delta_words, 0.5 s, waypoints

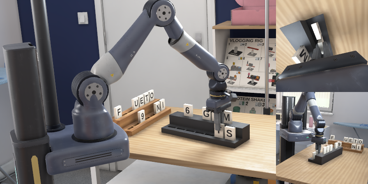R 281 604 1708, 0 100 0, -67 0 -75, 11. Base. Camera 1472, -2 25 97, 100 7 0

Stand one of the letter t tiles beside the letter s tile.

R down 5 tipaway 0 close 11 B500500500
